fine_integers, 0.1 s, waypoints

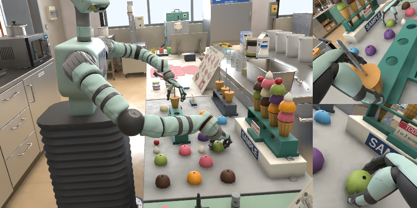R 578 -237 817, -10 36 -93, 97 25 0, 49, tips 13 5 105, 18 67 105, 4 68 105. L 434 117 916, -15 -28 -95, -88 48 0, 67, tips 13 0 104, 18 -79 105, 3 -79 105. Base. Camera 317 -1215 1398, 1 94 -35, 100 -3 -6
57848,-23658,81742,-17224,-22286,-3339,4949,1286,537,10472,1759,6675,10546,354,6817,10529,43430,11722,91622,14518,-24587,2390,6682,1311,32,10445,1823,-7915,10522,298,-7905,10527,0,0,0

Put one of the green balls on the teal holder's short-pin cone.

57865,-23632,82083,-17268,-22309,-3303,3122,1388,2296,10361,1773,5766,10415,347,5990,10417,43467,11699,100830,14631,-24540,2421,6690,1318,51,10439,1815,-7887,10515,307,-7865,10523,8,10,-1
